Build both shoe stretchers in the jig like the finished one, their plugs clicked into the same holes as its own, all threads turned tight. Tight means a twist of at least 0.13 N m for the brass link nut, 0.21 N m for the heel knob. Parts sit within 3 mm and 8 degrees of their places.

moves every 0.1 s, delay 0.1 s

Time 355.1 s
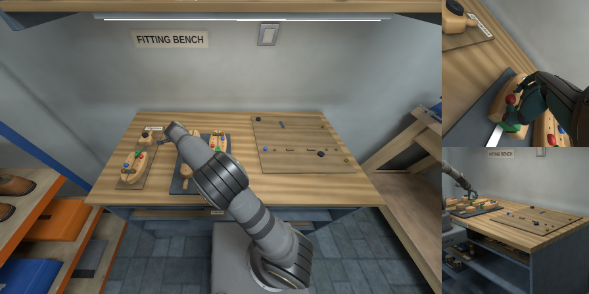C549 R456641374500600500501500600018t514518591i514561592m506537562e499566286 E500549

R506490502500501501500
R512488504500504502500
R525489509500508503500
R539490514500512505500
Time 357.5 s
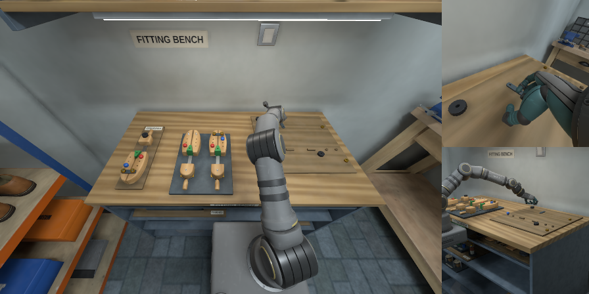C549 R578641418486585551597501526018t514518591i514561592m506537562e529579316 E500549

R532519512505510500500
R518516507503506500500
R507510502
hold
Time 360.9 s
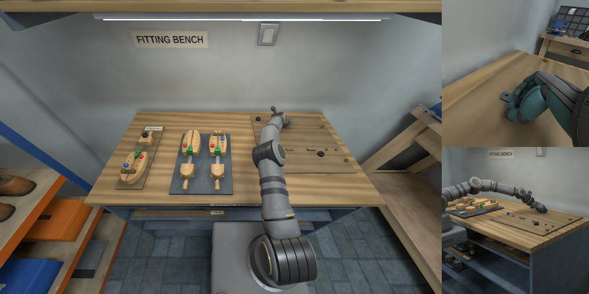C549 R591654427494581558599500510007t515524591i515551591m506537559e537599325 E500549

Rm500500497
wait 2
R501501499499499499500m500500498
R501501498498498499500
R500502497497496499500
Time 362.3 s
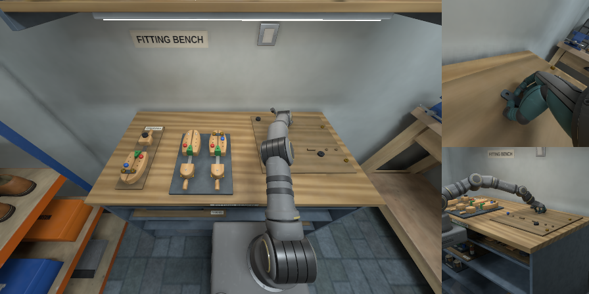C549 R590654422486591538593499536007t517525590i515551591m506538553e542592323 E500549

R497504489488485495500
R496504489489484494500
R497503489489484493500t496504498
R496503489489484493500
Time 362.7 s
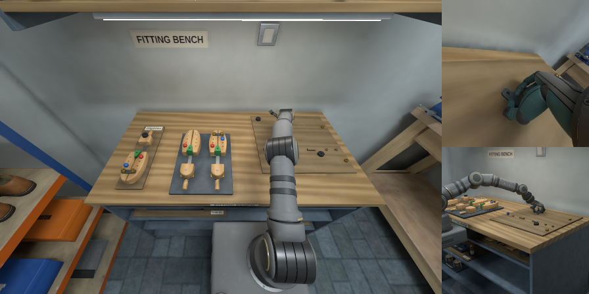C549 R589654418487597522585499553007t517525590i515551591m506538553e545589322 E500549

R496503489489485492500
R497502489490485492500
R497502490491486492500
R497502492493488494500
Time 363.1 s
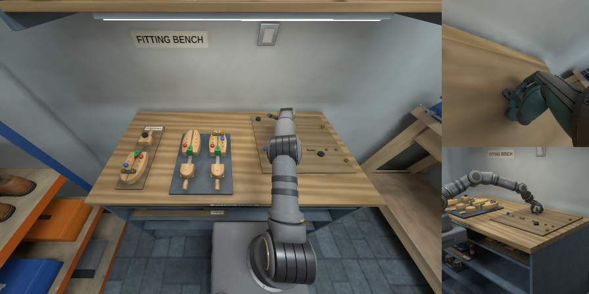C549 R588654414494599508573499568007t514526590i515551591m506538553e545586320 E500549

R498502493495491495500
R498501495497494497500
R499501497t500503499i501493497
R499501499499499500500
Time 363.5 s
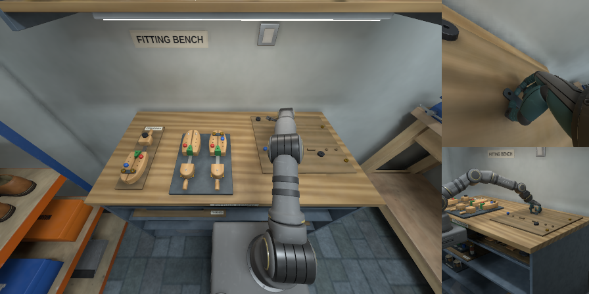C549 R587654412500600501564499577006t514526590i515551591m506538553e545584319 E500549

hold
hold
R500498500
R499495500
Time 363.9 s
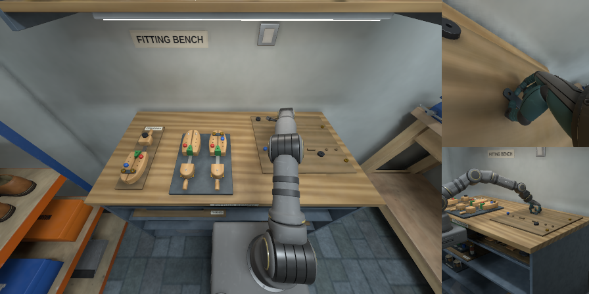C549 R587654411500600501563499577007t514525590i515551591m506538553e545584319 E500549

R498490499
R496485499500499500500t500501499i501495498
R488478498500498500500t500500499i500498499m500500501
R476474497500496500500m500499502
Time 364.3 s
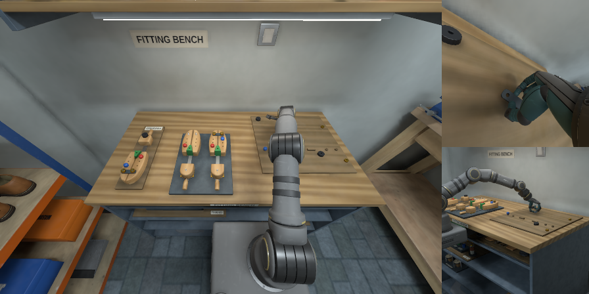C549 R586650411500600500563499578006t514525591i515549591m506538553e544582319 E500549

R458471494500493500500
R444473492499491500500t501501499i500499500m500499502
R434476490499489500500t501502499i500498500
R430481490499488500500
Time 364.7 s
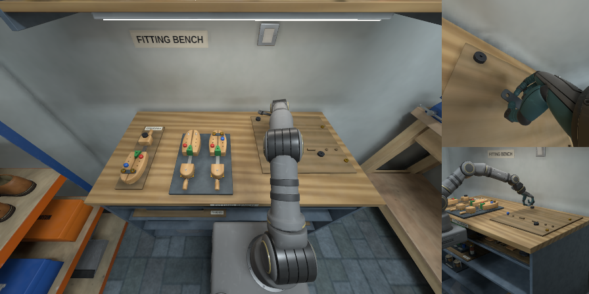C549 R570641409501600500556499583006t514524590i515550591m506537555e538574314 E500549

R428484489500488500500
R427487489500488501500t500501499
R426489489500488501500
R426492490499488501500
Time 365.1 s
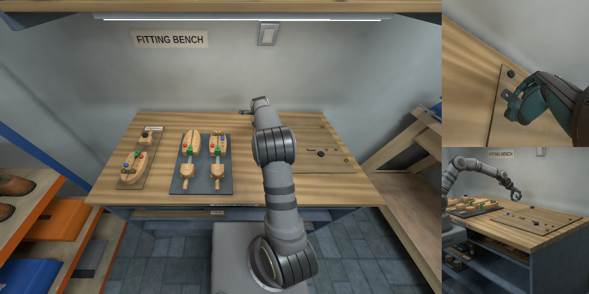C549 R544635405500600501542499591006t514524591i515550591m506537556e528566306 E500549

R427493490499488500500
R427495489499488500500
R427496489500488500500
R426497489500487501500
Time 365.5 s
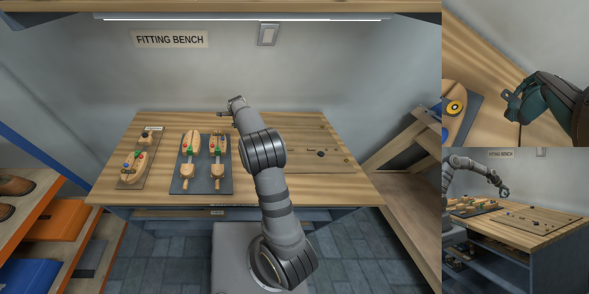C549 R516633401501600500528500596006t514524591i515550591m506537556e521564301 E500549

R426498490500487501500
R426499489500488501500
R427501489500488500500
R428502489500488500500
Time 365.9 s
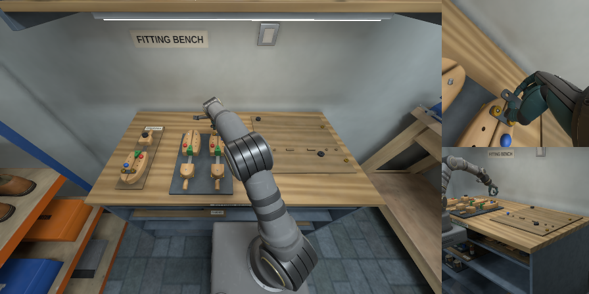C549 R489632398500600500513500599006t514524591i515550591m506537556e513565299 E500549

R436504491500489500500
R445506492500491501500t500502499
R461507494500493501500t501503498
R475507496i501497498m500501499
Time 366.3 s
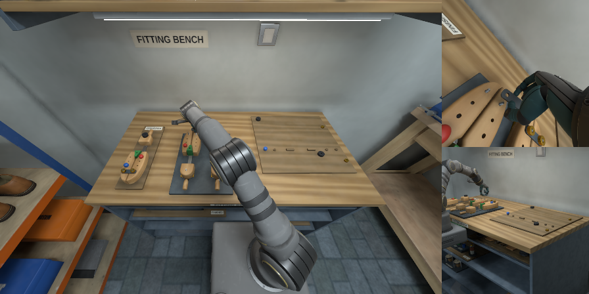C549 R466634394500600500499500600006t514524591i515550591m506537556e506571300 E500549

R489504499500498500500t500501499i500498499
hold
R501500500m500500501
R502500500500500501500
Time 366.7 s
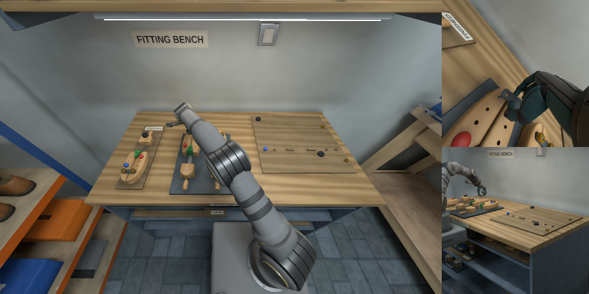C549 R461636394501600500497500600007t515524591i515550591m506538555e503574301 E500549

hold
R501499500
hold
hold
R502499500
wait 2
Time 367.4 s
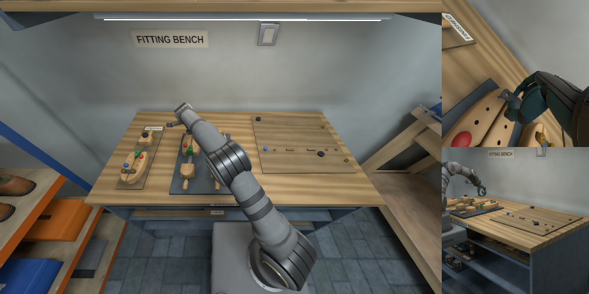C549 R461636394500600500497500600006t514524591i515550591m506537556e503574301 E500549

hold
R501500501499500502500
R501502501498500505500
R502504501496501510500
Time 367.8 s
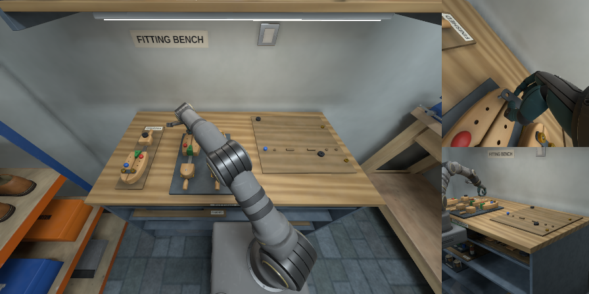C549 R461636394499600499497501600006t514524591i515550591m506537556e504574301 E500549

R502504501495502514500
R501503502495502515500
R501503502495501513500
R501504501496501510500
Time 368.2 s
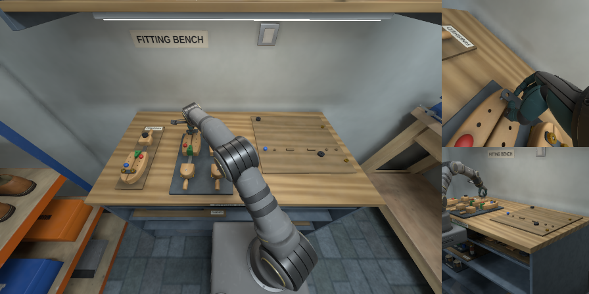C549 R461637394482598494498506600006t514524591i515550591m506537556e508572303 E500549

R501504501497501507500
R501504500
R501504500
hold
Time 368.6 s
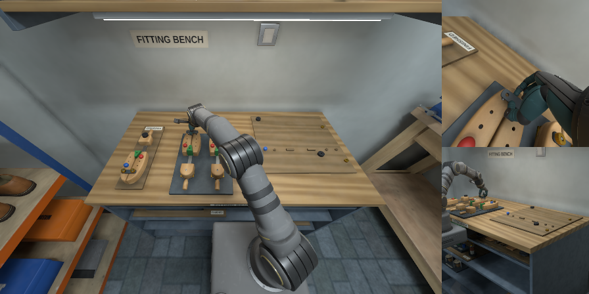C549 R461639394475596491498509600006t514524591i515550591m506537556e510572305 E500549

R501501499
R501501500t501501499i500499500
R502501501t501502499
R501501502
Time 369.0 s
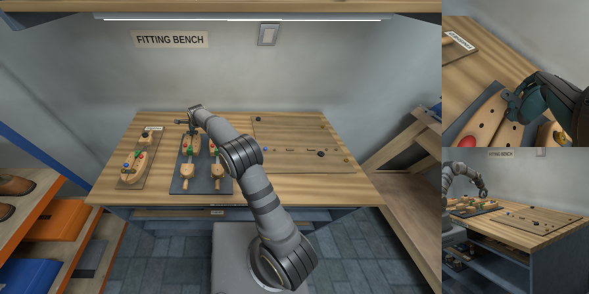C549 R461639394475596490498509600007t515524591i515550591m506537556e510572305 E500549

Rt500503498i500498499
R500502501i501497499m500500499
R500502500t500504498m500500498
Ri500496499
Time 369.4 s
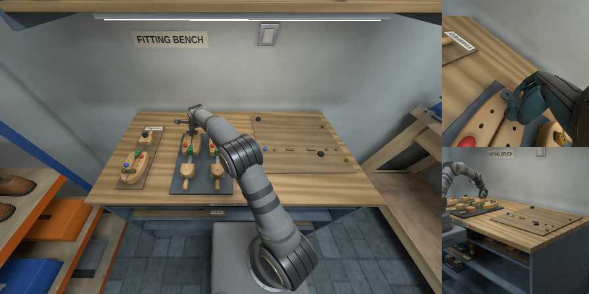C549 R460639394475596491498509600006t515525591i515550591m506537555e510573305 E500549

R501502501m500500498
Rt500502498i500498499m500500499
Rt500501498m500500501
Rt500502498
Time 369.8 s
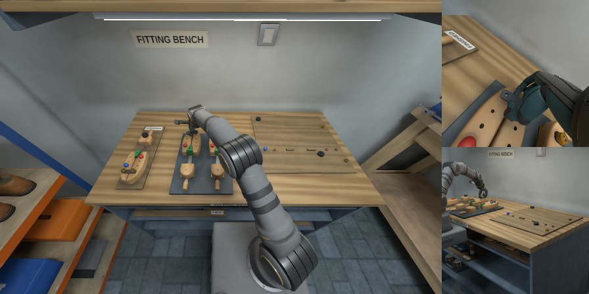C549 R460640394475596490498509600006t515525591i515550592m506537553e510573305 E500549

Ri501497499
Rt500503498
R501500500500500502500t500504498i501495498m500500499
R502502500500502509500t500505498
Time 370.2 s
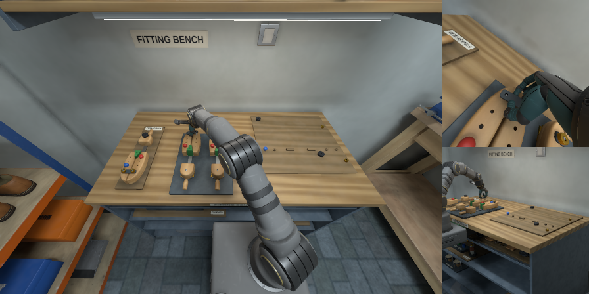C549 R460640394475596490498509600007t515525590i516550592m506537555e510573305 E500549

R503504500500505516500m500500498
R503504500501505514500t500503498i500496498
R502504501501502508500
R501505501t500504498i501495498
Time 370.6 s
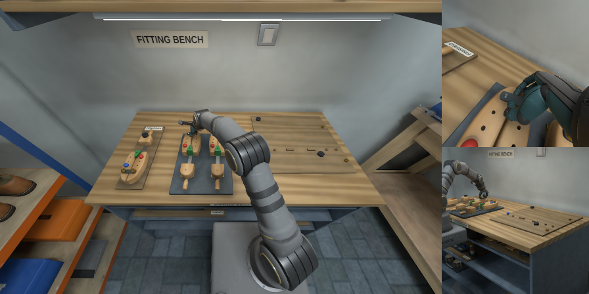C549 R460641394461592493502509600007t516525591i515550592m506537553e514571305 E500549

R501504501t500505497i501495497
hold
R501501501i501495498
hold
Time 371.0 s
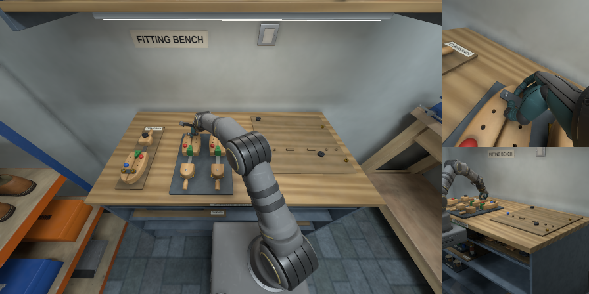C549 R460643394459591493501508600006t516525591i515550591m506537553e515571306 E500549

hold
R501500500
hold
hold
hold
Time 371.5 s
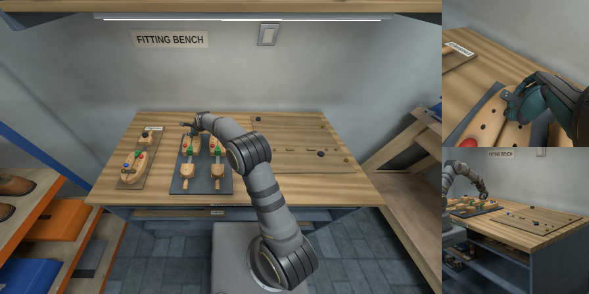C549 R460643394459591493501508600006t516525591i516550591m506537553e515571306 E500549

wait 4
Rt499504498
Rt499502499i500498499
Rt500499500i500500501
R501500501i500501500
Rt500498500i500502500
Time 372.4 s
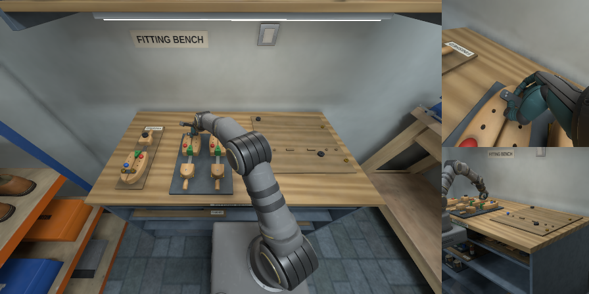C549 R460643394459591493501508600007t516524591i515550592m506537553e515571306 E500549

Rt500497500i500503499
Rt500496500i500504500
Rt499494500i499509500m500499504
Rt498497500m500500505
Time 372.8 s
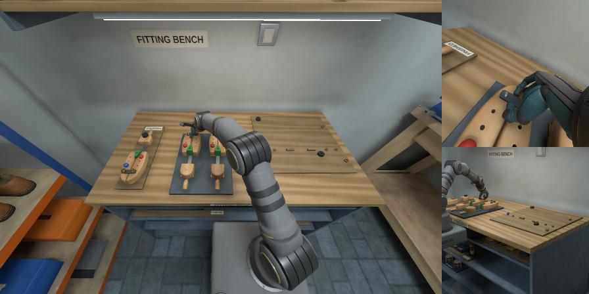C549 R461643394460591493501508600011t516521591i515553591m506537553e515571306 E500549

Ri498507500m500500505
Rm500500505
Ri499503500m500500505
R500499500
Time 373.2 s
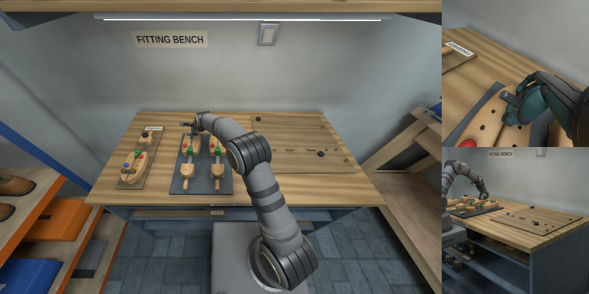C549 R461643394459591493501508600018t514518591i514561591m506537559e515571306 E500549

R500497500
R500495500i500500501
R501490500i500499501
R501484500i500498500
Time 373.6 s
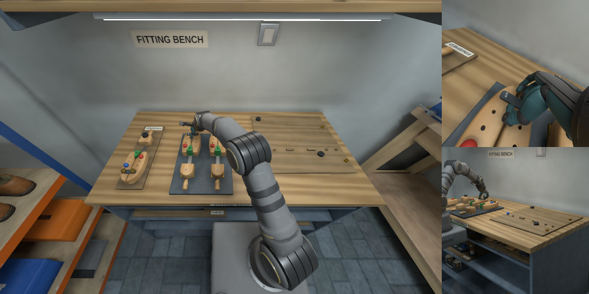C549 R460642394459591493501508600019t514518591i514563591m506537562e515571306 E500549

R508482499499501499500
R519484497499503498500
R537489494498505497500
R554491490498508496500
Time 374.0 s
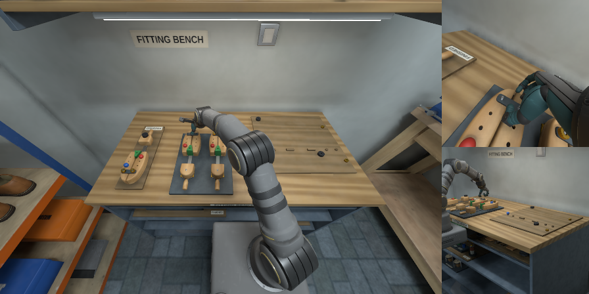C549 R463637394460592493502509600018t514518591i514561592m506537562e516568304 E500549

R566493488497509495500
R572494486497510494500
R575496487497510494500
R575497486497510494500
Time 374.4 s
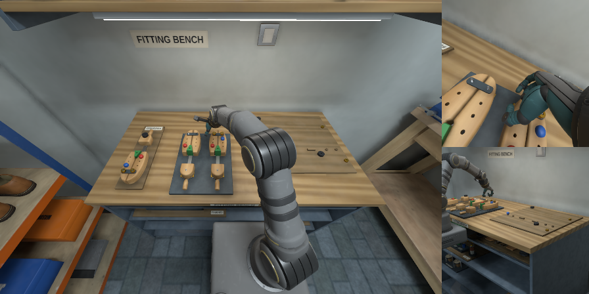C549 R484634390465593494514511598018t514518591i514561591m506537562e523559297 E500549

R574498486497510495500
R574498486497510495500
R574499486497510495500
R575499487497510495500
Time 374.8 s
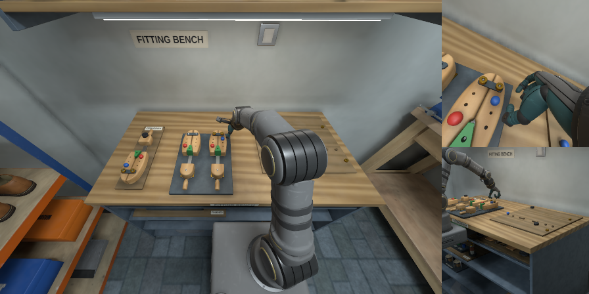C549 R512633385470595495527513595018t514518591i514561591m506537562e531554290 E500549

R574500487497510495500
R574500487498510496500
R574501486498510496500
R575501486498510496500
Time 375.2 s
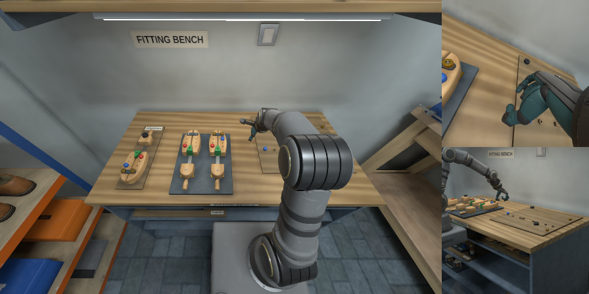C549 R539633379475597496540514591018t514518591i514561591m506537562e536551286 E500549

R574501487498510495500
R574502487499510495500
R574502487499510495500
R574503487499510495500
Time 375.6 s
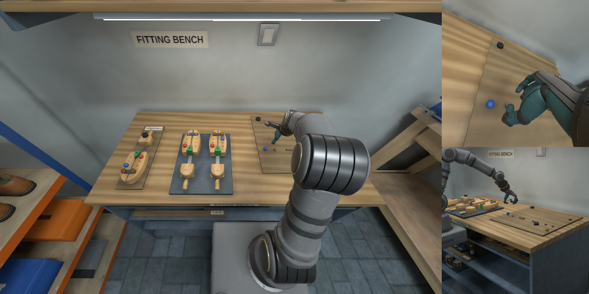C549 R566634374480598497552513585018t514518591i514561591m506537562e541551285 E500549

R574503487499510495500
R574504487500510495500
R574505486500510495500
R573506486500510495500
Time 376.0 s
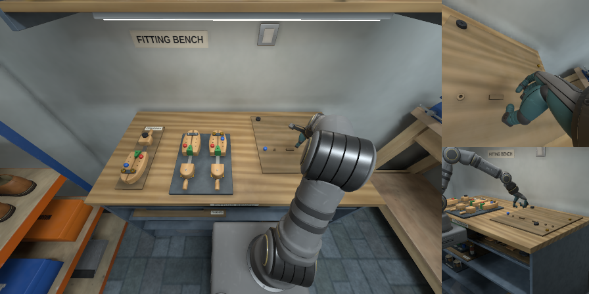C549 R593635369485599498562511577018t514518591i514561591m506537562e547553289 E500549

R573506486500510495500
R573507487500510495500
R573509487500510494500
R572511487500510494500
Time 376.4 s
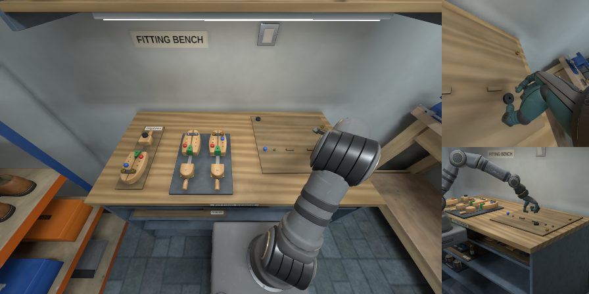C549 R621637364490600500572507569018t514518591i514561591m506537562e557558294 E500549

R567513487500509494500
R558515489500508494500
R543516492500506495500
R526516496500504497500
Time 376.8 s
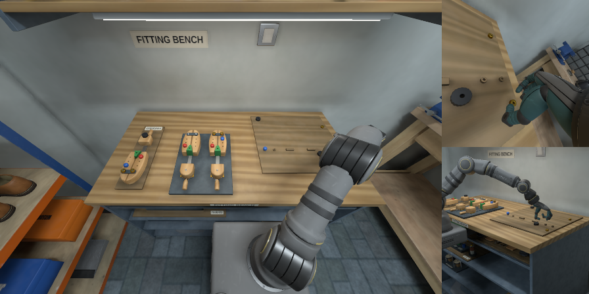C549 R645642359497600500580502560018t514518591i514561591m506537562e568567299 E500549

R513511498
R504506500
hold
hold
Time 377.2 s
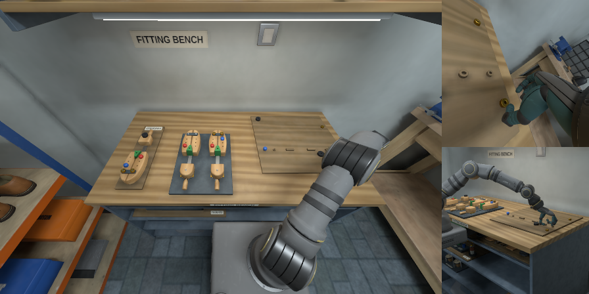C549 R653646358500600500582501557018t514518591i514561591m506537562e572572300 E500549

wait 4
R499500500
hold
hold
hold
R499505500
R499510500500501499500
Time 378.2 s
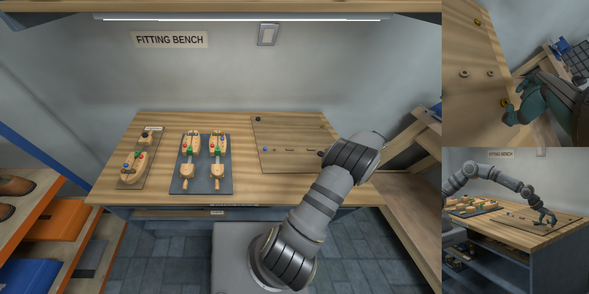C549 R652647358500600500582500557018t514518591i514561591m506537562e572572300 E500549

R499515500
R500516500
R500513500
R500510500
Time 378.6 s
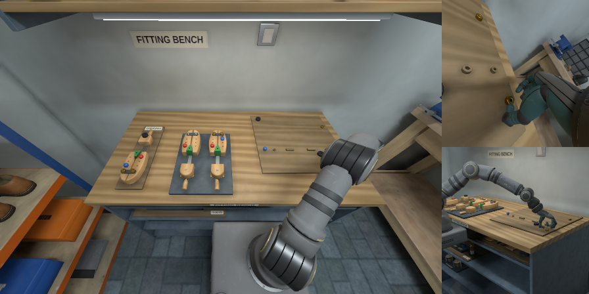C549 R652651358501600500583500556018t514518591i514561591m506537562e572573301 E500549

hold
hold
hold
Rt500502500i500497500
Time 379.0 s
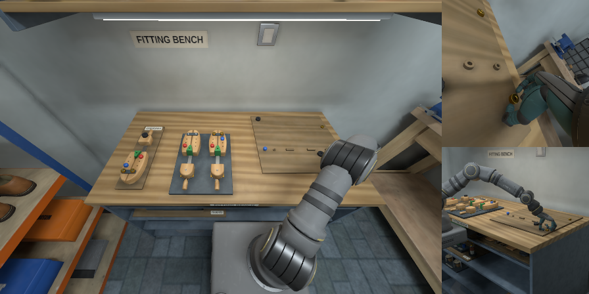C549 R652654358501600500583500556018t514518591i514561591m506537562e573574302 E500549

Rt500504500i500495500
Rt500504500
Rt500503500i500495500
Rt501502500i501495500
Rt501502500i501495500
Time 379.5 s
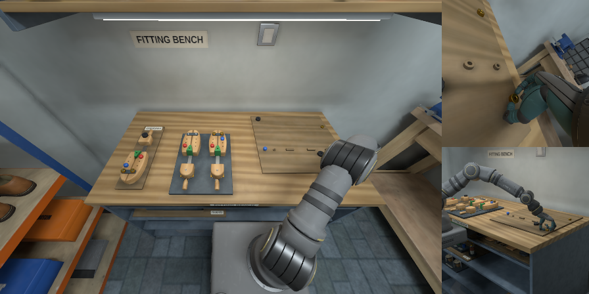C549 R652654358501600500583500556012t514522591i514556592m506537562e573574302 E500549

Rt500503500i500495500
Rt500503500i500495500
Rt500499499i500499499
Rt500501498i501498498m500500499
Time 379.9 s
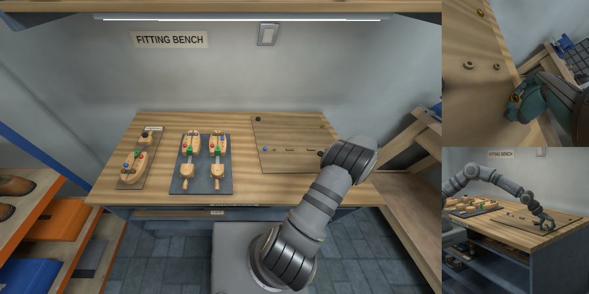C549 R652654358501600500583500556007t515524591i515551592m506537562e573574302 E500549

Rt500504498i501496498m500500497
R500497500
R499493500t500504499m500500497
R498488501500499500500t500504499i500495498m500500497
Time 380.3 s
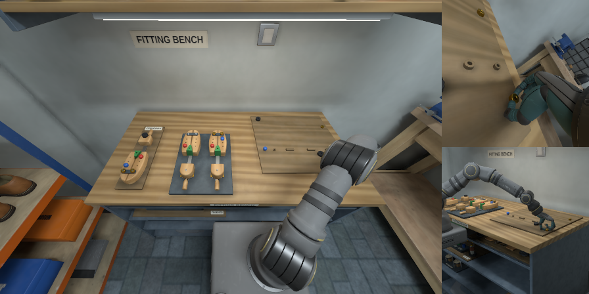C549 R652654358501600500583500556006t515525590i515550592m506537560e572574301 E500549

R493483502500497500500
R481478505500492500500m500500497
R467475507500486500500
R450474511500479500500
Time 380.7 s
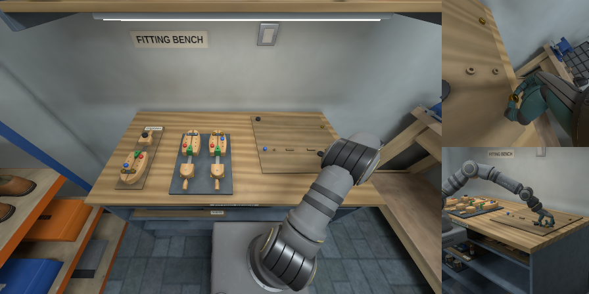C549 R649648359501600500580500560006t515525591i515550592m506537556e570571300 E500549

R436476514500473500500m500500498
R427480517500469501500
R423483518500467501500
R423487518500466501500
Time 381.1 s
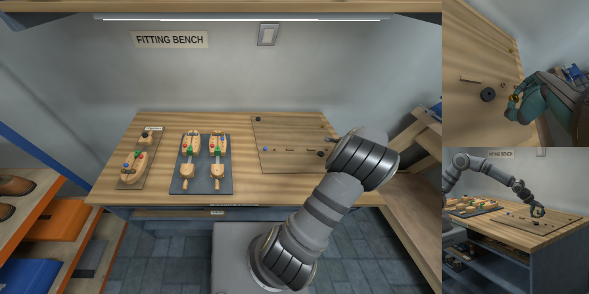C549 R629640363501600500559499581006t515525591i515550592m506537554e564560291 E500549

R422489518500466500500
R422491518500466501500
R422492518500466501500
R422493518500466501500
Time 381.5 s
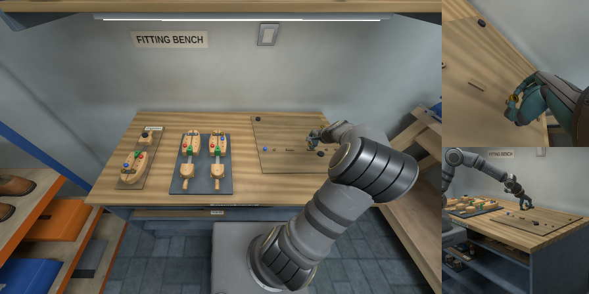C549 R600635370501600501520499598006t515525591i515550592m506537554e559555284 E500549

R421495518500466501500
R421496518500467501500
R422497518500467501500
R422497518500467500500
